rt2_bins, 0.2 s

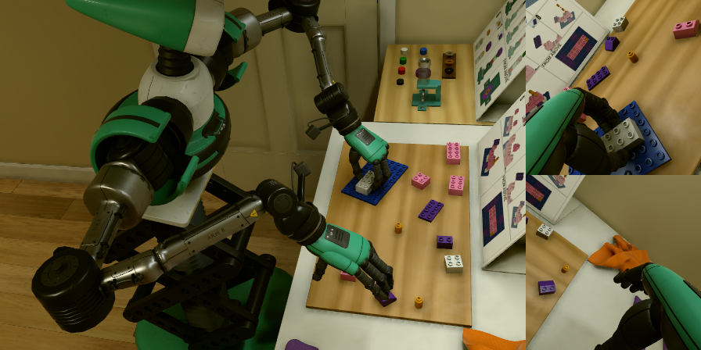R 461 -313 941, 1 0 -100, 100 0 1, 96, tips 15 -12 123, 21 106 124, 4 106 125, -13 107 122, -28 104 102. L 442 109 794, 1 -1 -100, -89 45 -2, 26, tips 15 -24 124, 23 -65 124, 5 -64 124, -10 -42 56, -22 -42 51. Base. Camera 578 -957 1743, -27 72 -64, 96 24 -14

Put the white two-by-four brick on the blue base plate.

0 128 128 128 128 128 128 0 128 128 128 128 128 128 128 128 128 128 128 128 128 128 128 128 128 133 128 128 128 186 126 143 131 129 121 130 128 121 130 128 128 128 128 128 128 128 128 128
